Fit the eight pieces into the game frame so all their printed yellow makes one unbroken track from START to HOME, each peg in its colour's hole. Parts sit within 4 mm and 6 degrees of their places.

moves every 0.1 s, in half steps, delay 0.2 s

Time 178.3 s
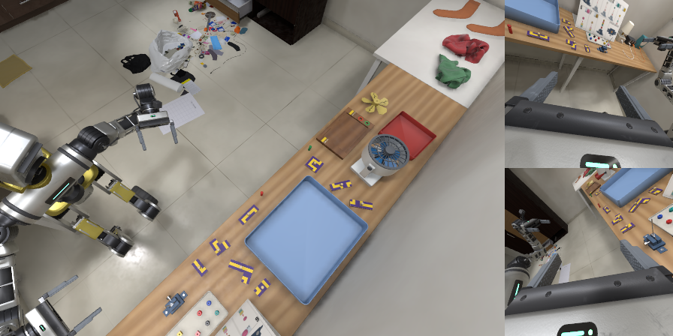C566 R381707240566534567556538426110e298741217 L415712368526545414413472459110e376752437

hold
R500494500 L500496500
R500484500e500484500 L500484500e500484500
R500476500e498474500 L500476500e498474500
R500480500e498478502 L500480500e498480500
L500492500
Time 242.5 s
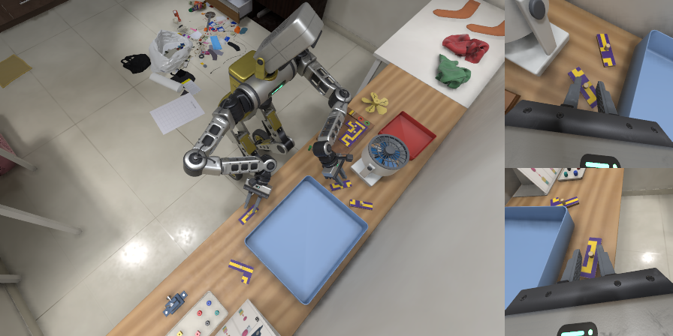C566 R501757316466560428410500543028e451707348 L609758349559572464448500415028e605721435

L507518497
L507528495
L507534495
L505532497
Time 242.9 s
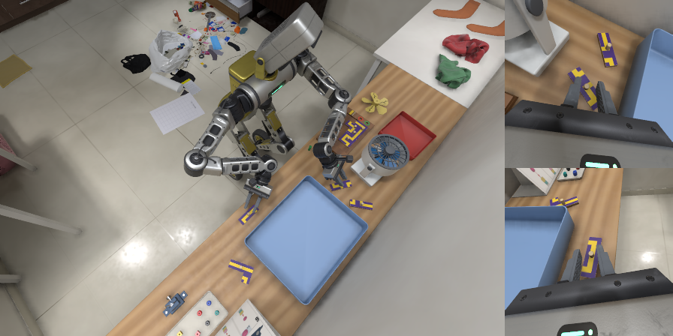C566 R502757316465560428410500544028e451707347 L610761348559572464448500415028e605723435

L504524499
L500514498
L500506500
L500502500
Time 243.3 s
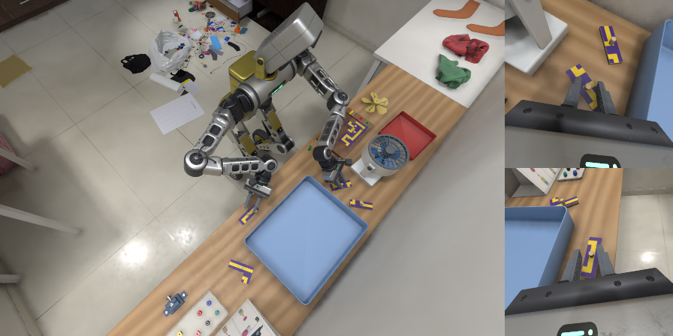C566 R502757316465560428410500544028e451707347 L611767348559572464448500415028e604725435

hold
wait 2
L500500500500500500472
hold
hold
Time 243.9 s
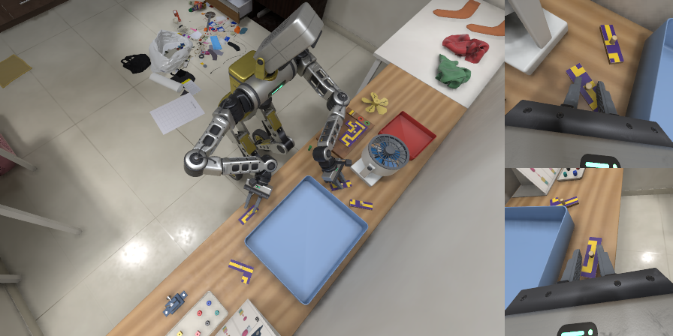C566 R502757316465560428410500544028e451707347 L611767348559572464448500415028e604725435

hold
L500496500
L500490500
L500476500
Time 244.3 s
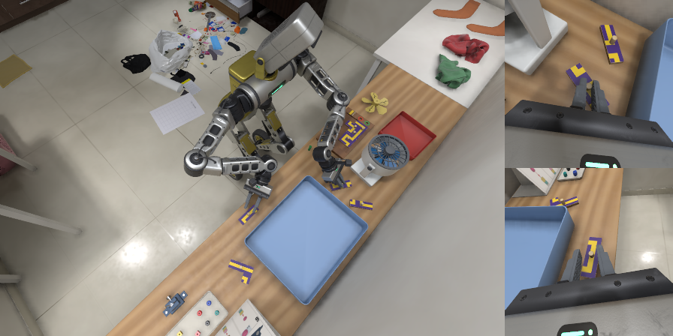C566 R502757316465560428410500544028e451707347 L611767348559572464448500415010e605725435

L500460502
L499454506500506498500
L497458512500514498500
L500470518500520500500
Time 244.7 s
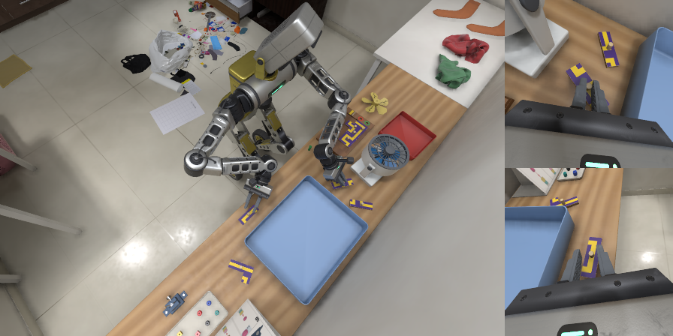C566 R502757316465560428410500544028e451707347 L611758349558572462445500417010e606722435

L498482526500528500500
L497492534500534500500
L494496536502536500500
L494498536502538500500
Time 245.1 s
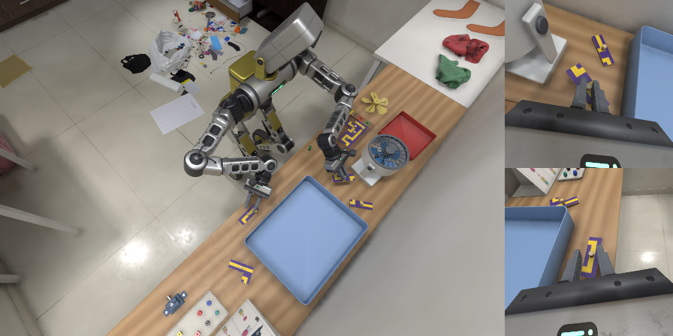C566 R502757316465560428410500544028e451707347 L610754354550571451430500428010e616720444

L494498536500538502500
L496498536500536502500
L494498536500536500500
L494496536500538500500
